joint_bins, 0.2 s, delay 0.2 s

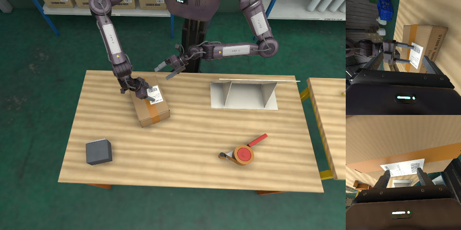R joints 84 29 -119 72 -48 36 18, 488 -103 127, -28 47 -84, -86 -51 0, 75. L joints 31 46 -81 123 4 -34 134, 396 -61 217, 54 -68 -50, -31 39 -87, 110. Torso joints 845. Base. Camera 1016 205 1153, -39 -13 -91, -31 95 -1

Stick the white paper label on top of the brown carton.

142 134 132 139 117 130 130 255 128 128 128 128 128 128 128 255 128 128 128 128
